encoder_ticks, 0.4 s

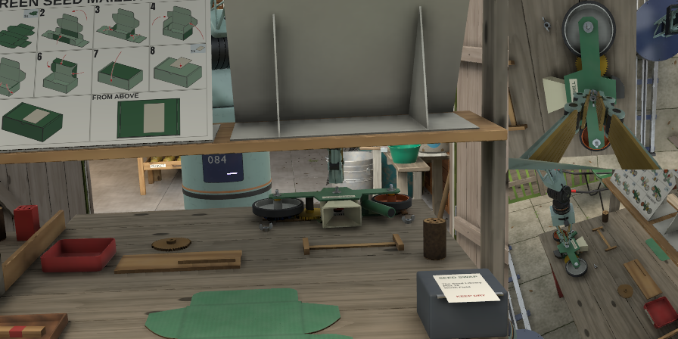R joints -30 39 124 0 17 -48, 570 315 960, 0 0 -100, -98 20 0, 15. Torso joints 231. Camera 2398 171 1363, -98 -3 -21, -2 100 -5
1703,2494,3458,2044,2241,1507,15,231

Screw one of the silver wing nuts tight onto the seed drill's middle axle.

1703,2509,3458,2041,2226,1518,0,231
